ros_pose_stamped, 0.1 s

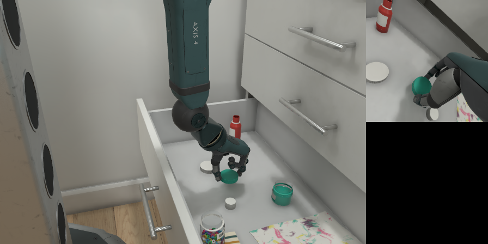R 171 -491 48, 11 0 -99, 4 -100 1, 26, tips 15 18 124, 15 74 125, 6 44 64. Camera -465 -206 554, 86 -23 -46, -26 -97 -1
pose: {position: {x: 0.1705, y: -0.4910, z: 0.0481}, orientation: {x: 0.998, y: 0.022, z: 0.053, w: 0.003}}
gripper: {position: 0.0256}
thumb: {thumb_x: 0.0150, thumb_y: 0.0183, thumb_z: 0.1244}
index: {index_x: 0.0154, index_y: 0.0737, index_z: 0.1253}
middle: {middle_x: 0.0063, middle_y: 0.0441, middle_z: 0.0642}

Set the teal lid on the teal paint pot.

pose: {position: {x: 0.1383, y: -0.5262, z: 0.0710}, orientation: {x: 0.999, y: -0.013, z: 0.051, w: 0.009}}
gripper: {position: 0.0108}
thumb: {thumb_x: 0.0153, thumb_y: 0.0267, thumb_z: 0.1234}
index: {index_x: 0.0161, index_y: 0.0646, index_z: 0.1238}
middle: {middle_x: 0.0063, middle_y: 0.0449, middle_z: 0.0627}
